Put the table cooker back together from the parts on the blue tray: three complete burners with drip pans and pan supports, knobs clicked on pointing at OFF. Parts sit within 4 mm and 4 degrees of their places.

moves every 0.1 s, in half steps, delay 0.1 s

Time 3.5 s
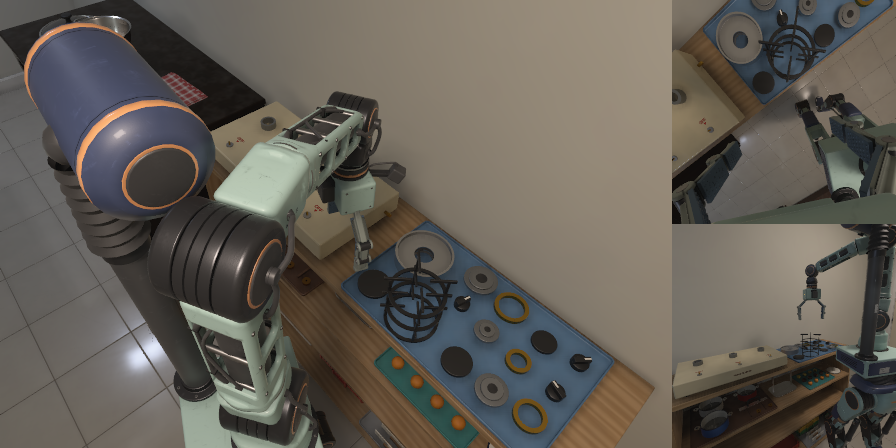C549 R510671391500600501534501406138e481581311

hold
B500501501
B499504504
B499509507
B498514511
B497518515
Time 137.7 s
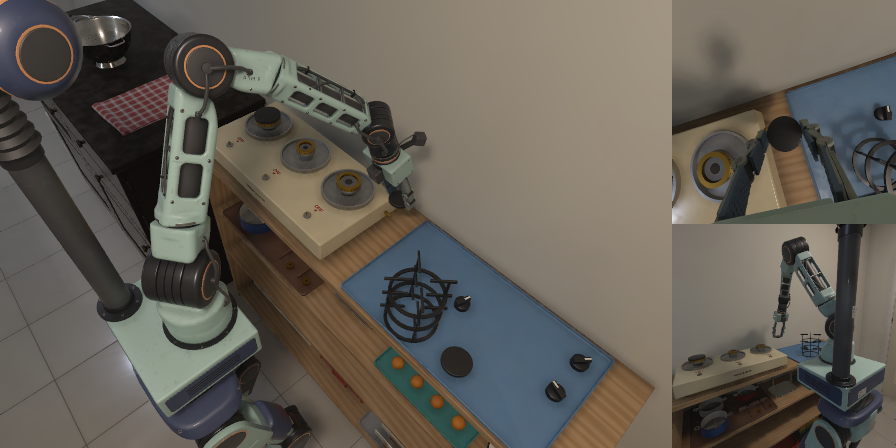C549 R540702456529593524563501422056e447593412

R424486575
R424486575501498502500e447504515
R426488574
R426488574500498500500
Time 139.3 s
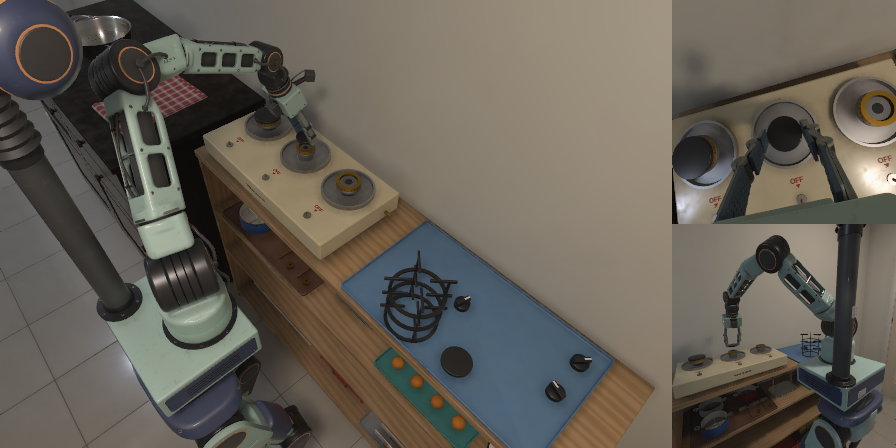C549 R481703512527593524565501424056e414608428

hold
hold
hold
hold
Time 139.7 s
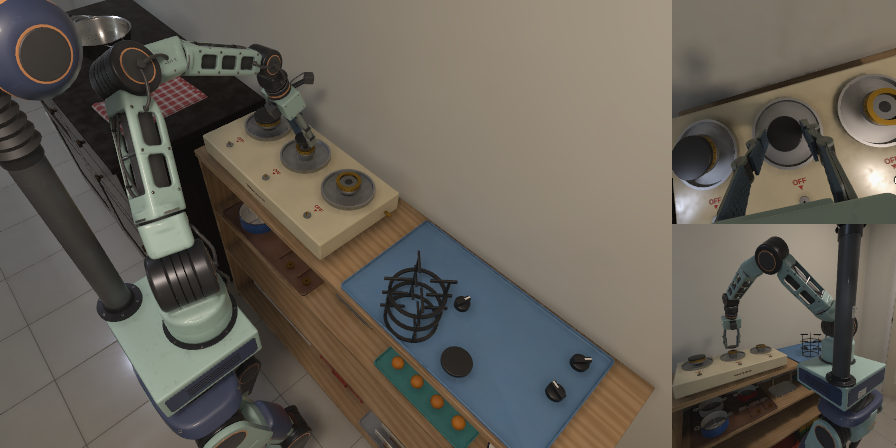C549 R481704513526593524566501424056e414609429

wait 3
R500512500
R500524500
R500528500
R500526500
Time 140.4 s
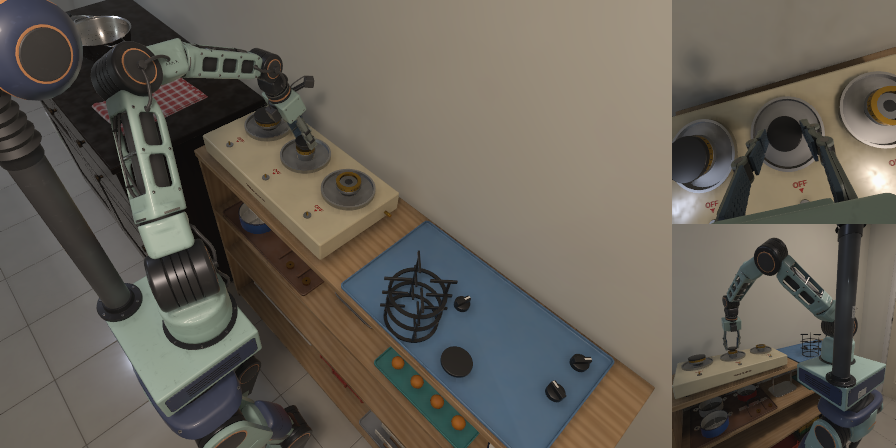C549 R481708513526593525566501424056e414610429

R500514500
hold
hold
R500502500501500502513
hold
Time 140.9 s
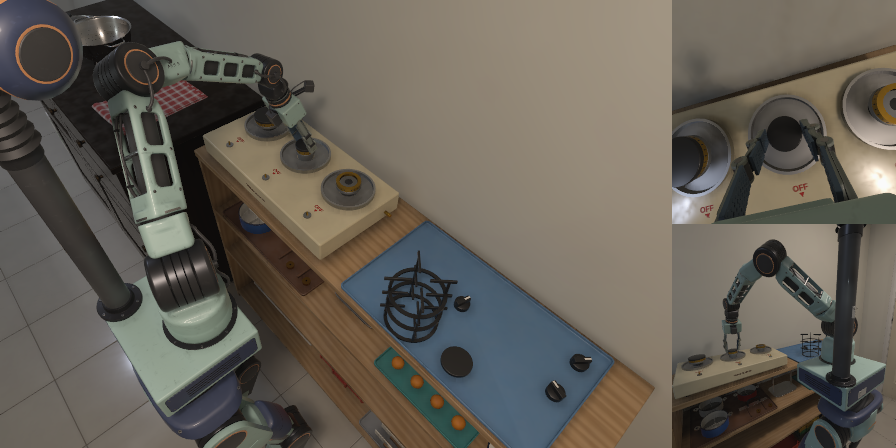C549 R481710513526593525566501424056e414611430

hold
hold
R499488498
R501470497e494492492
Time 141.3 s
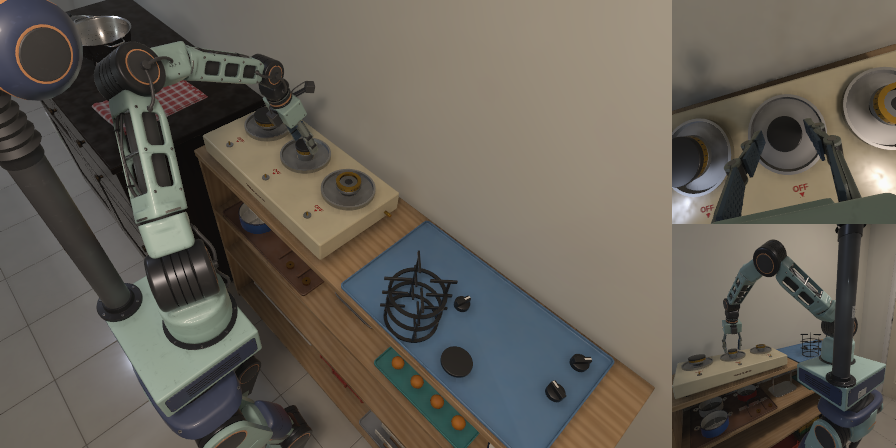C549 R481710513526593525565502424069e415610430

R508456488500498500500
R517454475498498501500
R530456454498498501500
R543460433496496502500
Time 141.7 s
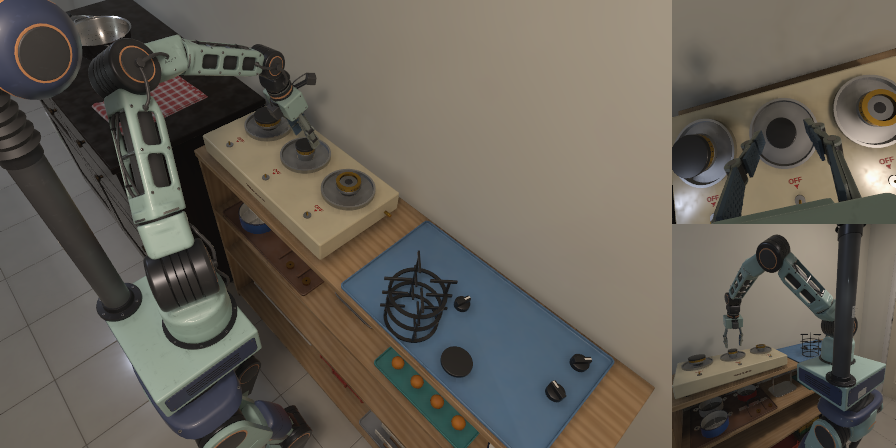C549 R483702510525593525566502425069e415606427

R551464418497496503500
R557472411497496503500e535458450
R556478409497496503500e532464453
R556482409496496502500
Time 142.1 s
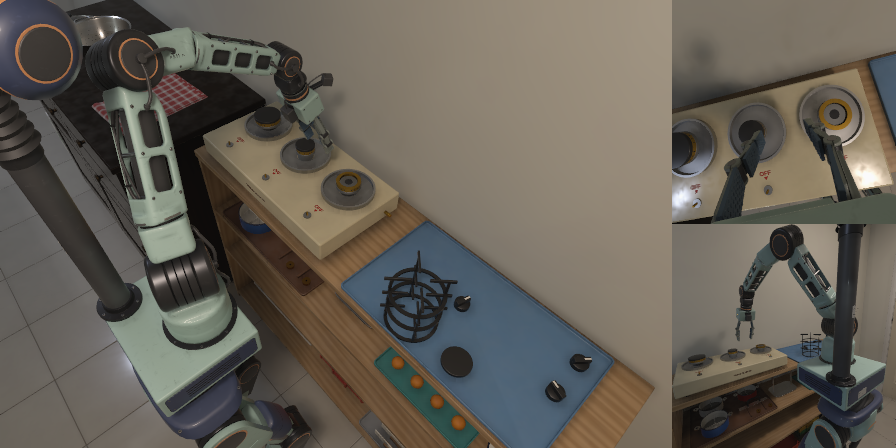C549 R495694491523594524569502428069e424594413

R556484409495494502500
R555486408495494502500
R556486405495496504500
R555488406495496504500
